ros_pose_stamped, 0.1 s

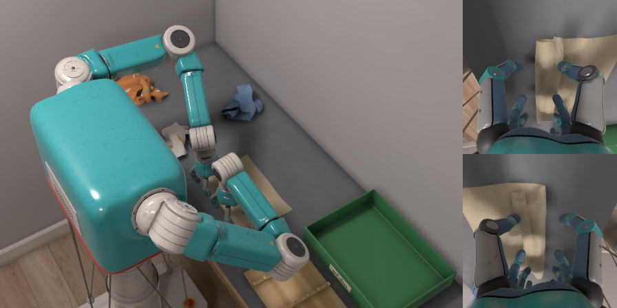R 315 -110 53, 11 2 -99, -67 74 -6, 80, tips 0 -47 123, 46 0 123, 0 46 123, -46 0 123. L 317 11 52, 11 -2 -99, 72 69 7, 74, tips 0 44 123, 42 0 123, 0 -43 123, -42 0 123. Base. Camera -270 -937 1484, 37 53 -76, 83 -55 2
right_pose: {position: {x: 0.3153, y: -0.1104, z: 0.0530}, orientation: {x: -0.363, y: 0.930, z: -0.008, w: 0.056}}
right_gripper: {position: 0.0804}
right_thumb: {thumb_x: 0.0000, thumb_y: -0.0473, thumb_z: 0.1231}
right_index: {index_x: 0.0464, index_y: 0.0000, index_z: 0.1234}
right_middle: {middle_x: 0.0000, middle_y: 0.0465, middle_z: 0.1234}
right_ring: {ring_x: -0.0464, ring_y: 0.0000, ring_z: 0.1234}
left_pose: {position: {x: 0.3171, y: 0.0107, z: 0.0524}, orientation: {x: 0.393, y: 0.918, z: 0.015, w: 0.056}}
left_gripper: {position: 0.0743}
left_thumb: {thumb_x: 0.0000, thumb_y: 0.0444, thumb_z: 0.1229}
left_index: {index_x: 0.0418, index_y: 0.0000, index_z: 0.1230}
left_middle: {middle_x: 0.0000, middle_y: -0.0433, middle_z: 0.1233}
left_ring: {ring_x: -0.0417, ring_y: 0.0000, ring_z: 0.1230}
base: {forward: 0.0000, left: 0.0000, turn_left: 0.000}

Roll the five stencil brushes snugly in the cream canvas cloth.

right_pose: {position: {x: 0.3078, y: -0.1103, z: 0.0508}, orientation: {x: -0.363, y: 0.930, z: -0.009, w: 0.055}}
right_gripper: {position: 0.0839}
right_thumb: {thumb_x: 0.0000, thumb_y: -0.0491, thumb_z: 0.1230}
right_index: {index_x: 0.0489, index_y: 0.0000, index_z: 0.1235}
right_middle: {middle_x: 0.0000, middle_y: 0.0492, middle_z: 0.1235}
right_ring: {ring_x: -0.0490, ring_y: 0.0000, ring_z: 0.1235}
left_pose: {position: {x: 0.3085, y: 0.0110, z: 0.0501}, orientation: {x: 0.394, y: 0.918, z: 0.014, w: 0.051}}
left_gripper: {position: 0.0839}
left_thumb: {thumb_x: 0.0000, thumb_y: 0.0490, thumb_z: 0.1234}
left_index: {index_x: 0.0490, index_y: 0.0000, index_z: 0.1233}
left_middle: {middle_x: 0.0000, middle_y: -0.0490, middle_z: 0.1236}
left_ring: {ring_x: -0.0489, ring_y: 0.0000, ring_z: 0.1233}
base: {forward: 0.0002, left: 0.0000, turn_left: 0.000}
